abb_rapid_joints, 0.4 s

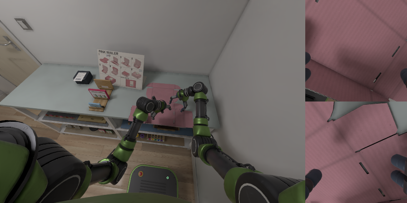R joints 1 24 81 49 -92 127, 605 -117 852, -17 23 -96, -44 -89 -14, 90, tips 0 -54 145, 12 53 147, -12 53 147. L joints -22 3 118 27 -75 143, 502 -5 899, 19 -13 -97, 48 -85 21, 118, tips 0 68 146, 12 -67 147, -12 -68 147. Torso joints 590. Base. Head 7 54. Camera 106 8 1586, 58 7 -81, 12 -99 0
T_ROB_R: MoveAbsJ [1.1,24.4,80.5,48.6,-91.9,127.2], vmax, fine, tool0;
T_ROB_R: g_MoveTo 90.4;
T_ROB_R: Set_thumb [0.0,-54.3,145.4];
T_ROB_R: Set_index [11.5,53.1,146.8];
T_ROB_R: Set_middle [-11.5,53.3,146.9];
T_ROB_L: MoveAbsJ [-21.6,2.6,118.2,26.8,-74.8,143.5], vmax, fine, tool0;
T_ROB_L: g_MoveTo 118.3;
T_ROB_L: Set_thumb [0.0,68.2,145.8];
T_ROB_L: Set_index [11.5,-66.8,147.1];
T_ROB_L: Set_middle [-11.5,-67.5,146.7];
Set_torso [590.1];
Set_base [0.0,0.0,0.0];
Set_head [6.9,54.3];

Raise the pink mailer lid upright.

T_ROB_R: MoveAbsJ [6.0,30.4,69.6,52.3,-85.8,137.4], vmax, fine, tool0;
T_ROB_R: Set_thumb [0.0,-54.7,145.6];
T_ROB_R: Set_index [11.5,53.0,146.7];
T_ROB_R: Set_middle [-11.5,53.5,146.8];
T_ROB_L: MoveAbsJ [-27.3,5.7,106.8,9.5,-73.2,150.8], vmax, fine, tool0;
T_ROB_L: g_MoveTo 118.4;
T_ROB_L: Set_thumb [0.0,68.2,145.9];
T_ROB_L: Set_index [11.5,-67.1,147.0];
T_ROB_L: Set_middle [-11.5,-67.8,146.6];
Set_head [6.8,54.3];
